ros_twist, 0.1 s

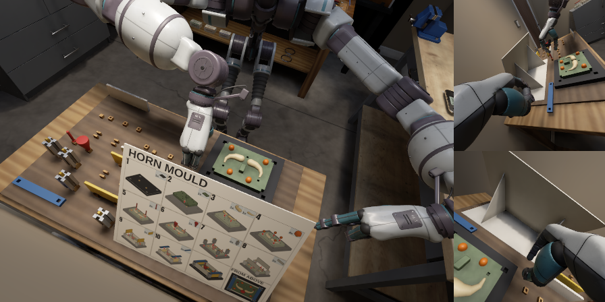R 788 -113 918, 2 0 -100, 99 -14 2, 9, tips 21 37 153, 24 79 154, 8 54 93. L 929 302 954, 3 -14 -99, -26 95 -14, 0, tips 44 -96 117, 40 -136 150, 8 -50 80. Base. Camera 1135 -41 1494, -57 1 -82, -16 98 13

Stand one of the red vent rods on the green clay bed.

right_twist: {linear: {x: 0.054, y: -0.152, z: -0.027}, angular: {x: -0.03, y: 0.01, z: -0.19}}
right_gripper: {position: 0.010}
right_thumb: {thumb_x: 0.000, thumb_y: 0.000, thumb_z: 0.000}
right_index: {index_x: 0.000, index_y: 0.000, index_z: 0.000}
right_middle: {middle_x: 0.000, middle_y: 0.000, middle_z: 0.000}
left_twist: {linear: {x: 0.000, y: 0.000, z: 0.000}, angular: {x: 0.00, y: 0.00, z: 0.00}}
left_gripper: {position: 0.000}
left_thumb: {thumb_x: 0.000, thumb_y: 0.000, thumb_z: 0.000}
left_index: {index_x: 0.000, index_y: 0.000, index_z: 0.000}
left_middle: {middle_x: 0.000, middle_y: 0.000, middle_z: 0.000}
cmd_vel: {linear: {x: 0.000, y: 0.000}, angular: {z: 0.00}}
